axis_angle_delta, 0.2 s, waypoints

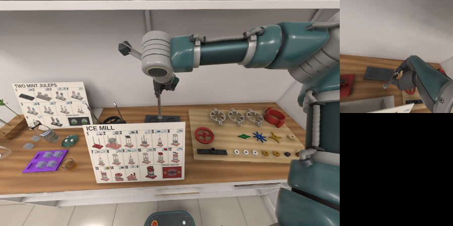R 516 17 352, 11 23 -97, 90 -44 -1, 0, tips 16 36 124, 17 57 126, 7 45 63, -10 43 55, -22 42 51. Base. Head -3 46. Camera 134 -7 630, 69 -3 -72, -5 -100 0

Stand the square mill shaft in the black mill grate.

position: -0.5 5.8 -0.1; rotation: 0.12 0.01 0.99 5.3; thumb: 0.1 0.9 -0.3; index: 0.1 -0.9 -0.3; middle: 0.0 0.0 0.0; ring: 0.0 0.0 0.0; little: 0.1 -0.1 0.1
base: 0.0 0.0 0.0
head: -0.2 0.0
